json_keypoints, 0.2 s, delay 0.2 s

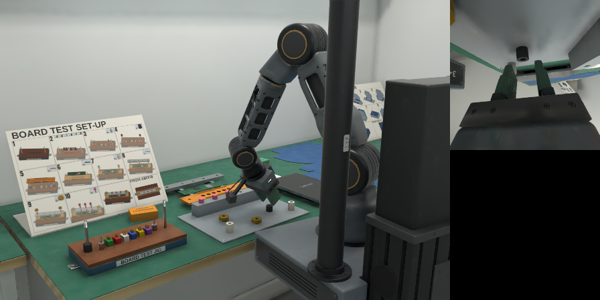R 363 25 852, 9 -56 -82, 99 17 0, 34. Base. Camera -693 756 1322, 85 -47 -25, -48 -88 -1
{"arm": {"points": [351.3, 92.6, 950.6, 336.1, 20.7, 852.1, 389.0, 29.6, 852.0]}, "base": [0.0, 0.0, 0.000]}

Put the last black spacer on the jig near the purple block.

{"arm": {"points": [351.3, 93.7, 934.5, 335.8, 21.0, 836.6, 388.7, 29.5, 836.6]}, "base": [0.1, 0.0, 0.000]}
